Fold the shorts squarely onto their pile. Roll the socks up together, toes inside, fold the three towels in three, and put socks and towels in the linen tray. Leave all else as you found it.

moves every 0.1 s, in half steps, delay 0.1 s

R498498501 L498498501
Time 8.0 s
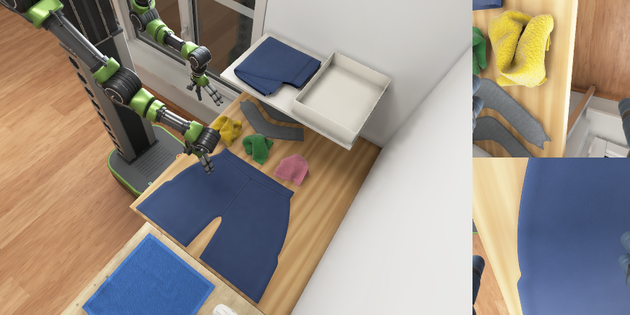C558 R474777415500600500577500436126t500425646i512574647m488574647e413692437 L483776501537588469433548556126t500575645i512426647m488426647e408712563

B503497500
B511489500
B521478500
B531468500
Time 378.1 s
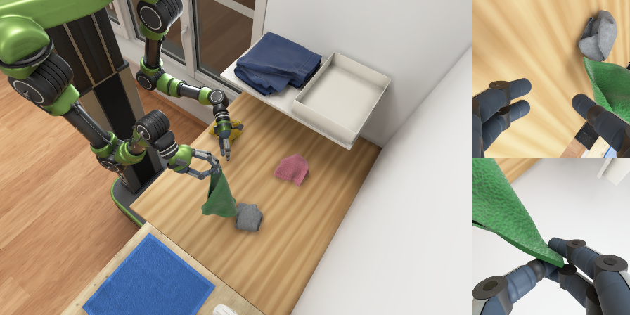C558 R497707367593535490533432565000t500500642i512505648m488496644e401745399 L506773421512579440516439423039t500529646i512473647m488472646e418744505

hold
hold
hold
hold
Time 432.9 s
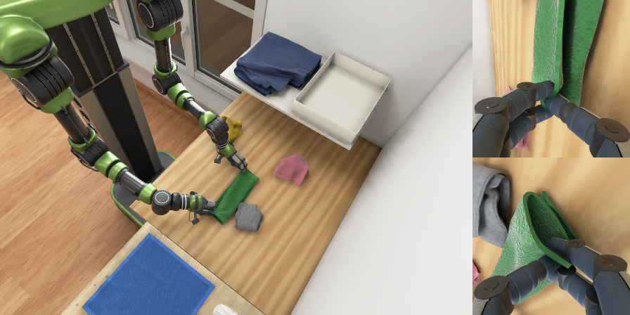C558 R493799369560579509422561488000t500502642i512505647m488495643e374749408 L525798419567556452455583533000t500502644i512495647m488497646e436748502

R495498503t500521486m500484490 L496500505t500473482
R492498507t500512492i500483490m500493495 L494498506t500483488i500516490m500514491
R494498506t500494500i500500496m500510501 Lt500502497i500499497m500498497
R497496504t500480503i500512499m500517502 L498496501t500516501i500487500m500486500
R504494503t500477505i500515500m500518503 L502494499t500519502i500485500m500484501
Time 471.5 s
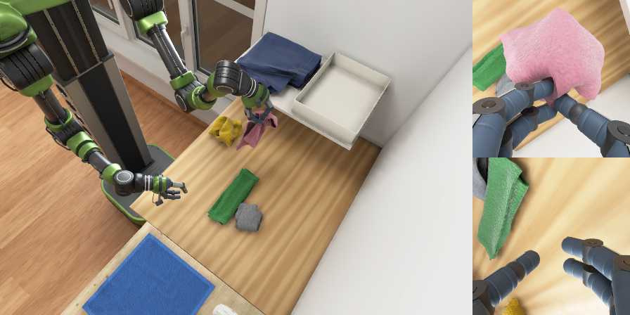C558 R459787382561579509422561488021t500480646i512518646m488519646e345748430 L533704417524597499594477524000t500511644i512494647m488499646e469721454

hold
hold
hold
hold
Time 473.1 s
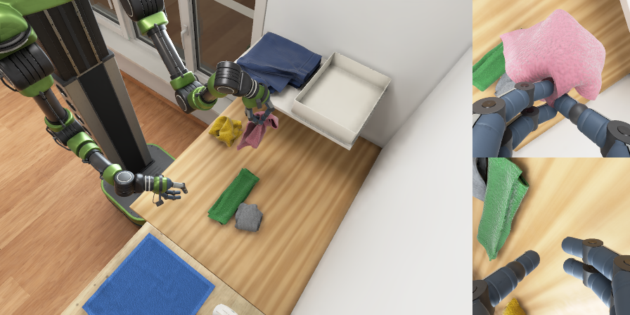C558 R459787381560579509422561488021t500480646i512518646m488519646e345748430 L534704416524597499594477524000t500511644i512494647m488499646e469721454

hold
hold
hold
hold
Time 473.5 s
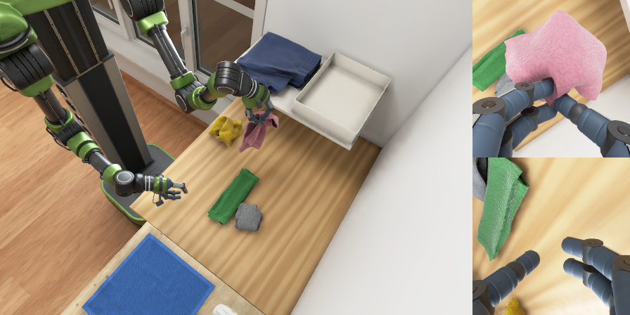C558 R459787381560579509422561488021t500480646i512518646m488519646e345748430 L534704416524597499594477524000t500511644i512494647m488499646e469721454

hold
hold
hold
hold
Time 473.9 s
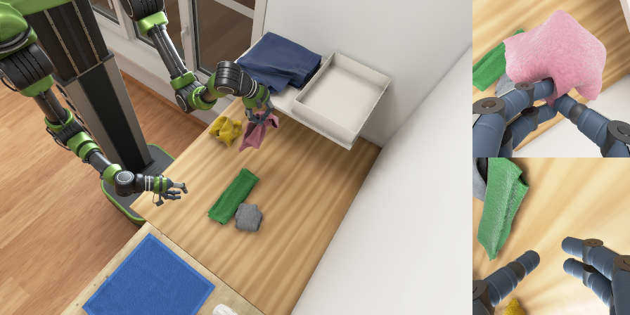C558 R459787381560579509422561488021t500480646i512518646m488519646e345748430 L534704416524597499594477524000t500511644i512494647m488499646e469721454

hold
hold
hold
hold
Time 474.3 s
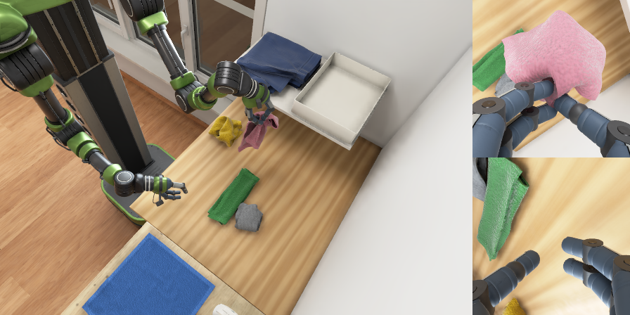C558 R459787381560579509422561488021t500480646i512518646m488519646e345748430 L534704416524597499594477524000t500511644i512494647m488499646e469721454

hold
hold
hold
hold
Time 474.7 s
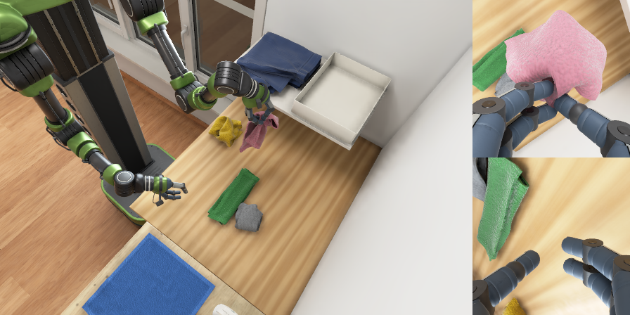C558 R459787381560579509422561488021t500480646i512518646m488519646e345748430 L534704416524597499594477524000t500511644i512494647m488499646e469721454

hold
hold
hold
hold
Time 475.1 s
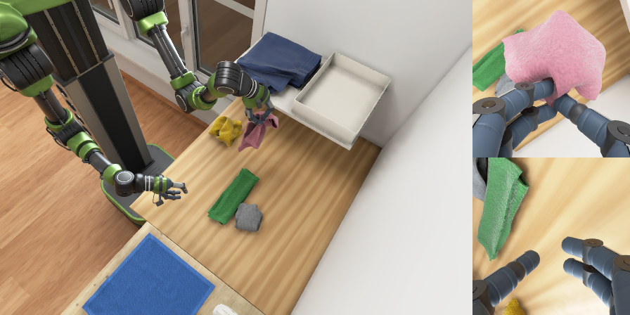C558 R459787381560579509422561488021t500480646i512518646m488519646e345748430 L534704416524597499594477524000t500511644i512494647m488499646e469721454

hold
hold
hold
hold
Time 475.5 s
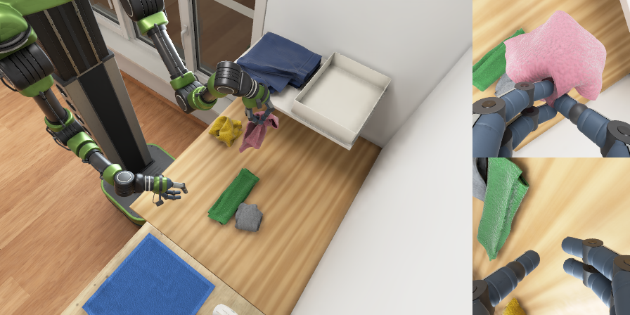C558 R459787381560579509422561488021t500480646i512518646m488519646e345748430 L534704416524597499594477524000t500511644i512494647m488499646e469721454

hold
hold
hold
hold
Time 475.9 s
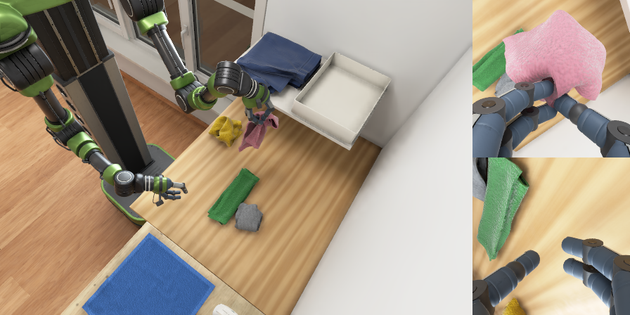C558 R459787381560579509422561488021t500480646i512518646m488519646e345748430 L534704416524597499594477524000t500511644i512494647m488499646e469721454

hold
hold
hold
hold
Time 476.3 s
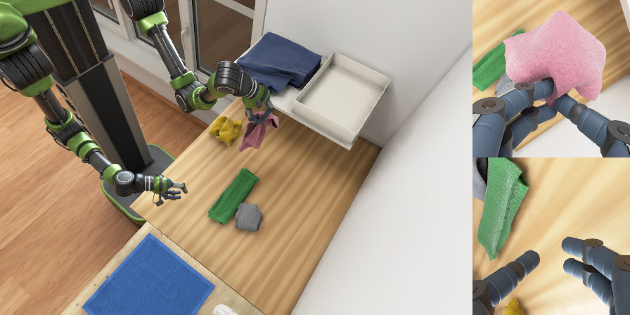C558 R459787381560579509422561488021t500480646i512518646m488519646e345748430 L534704416524597499594477524000t500511644i512494647m488499646e469721454

hold
R503496501505502497500t500496500i500504500m500504500
R507492501513504495500t500494500i500506500m500506500
R513486502525508491500
R517482502532510487500
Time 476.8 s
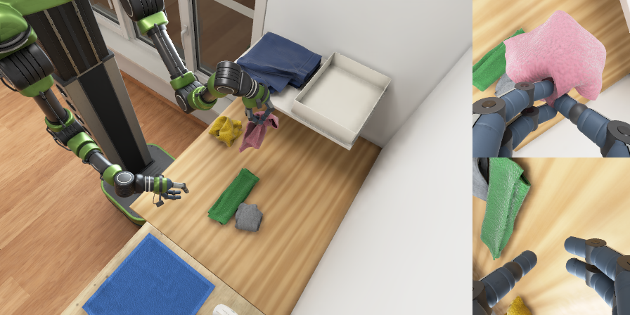C558 R460786382562577513423563494030t500475646i512523647m488523646e346748429 L534704416524597499594477524000t500511644i512494647m488499646e469721454

R522480502537512484500
R524478502538512486500
R525478504540514485500
R526476506540514485500
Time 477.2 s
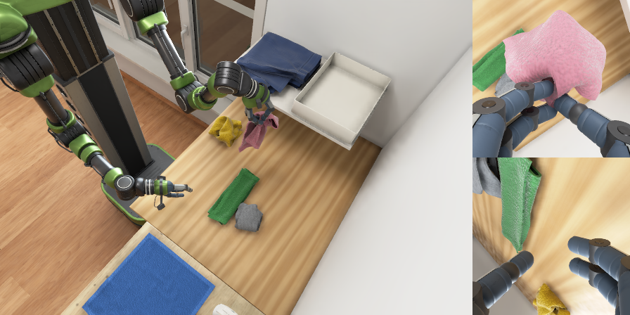C558 R465782382570568524429569513033t500474646i512524647m488524646e348749428 L534704416524597499594477524000t500511644i512494647m488499646e469721454

R528478505540514485500
R528476505538512486500
R530476504538510486500
R530476504539510488500
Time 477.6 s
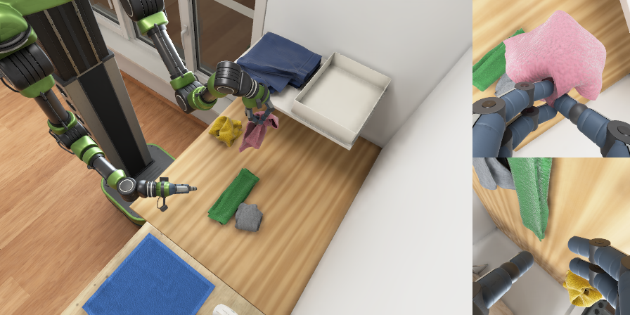C558 R470778383577555533436569534033t500474646i512524647m488524646e350749426 L534704416524597499594477524000t500511644i512494647m488499646e469721454

R531478506541506491500
R531478506543504495500
R531478506544502496500
R531476506545502498500
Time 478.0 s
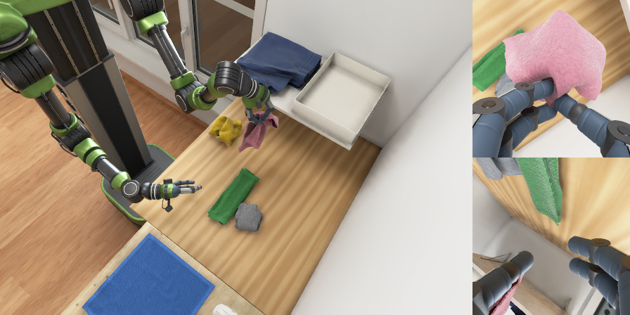C558 R475774384580543543440560552033t500474646i512524647m488524646e353749423 L534704416524597499594477524000t500511644i512494647m488499646e469721454

R533476507545500498500
R535476506543500499500
R536476507542500497500
R536476507542502497500
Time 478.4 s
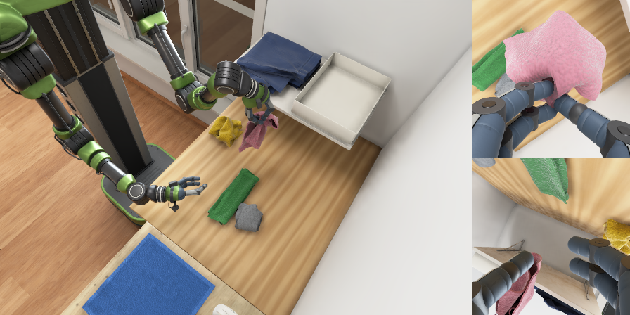C558 R481770385580530552440545566033t500474646i512524647m488524646e358749420 L534704416524597499594477524000t500511644i512494647m488499646e469721454

R537476509544502496500
R537474509542502497500
R532478508537500497500
R526482506529500498500
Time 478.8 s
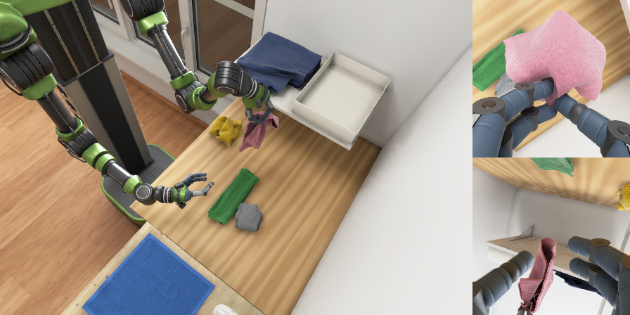C558 R488766387581515557441529576033t500474646i512524647m488524646e362749417 L534704416524597499594477524000t500511644i512494647m488499646e469721454

R515490503518500499500
hold
hold
hold
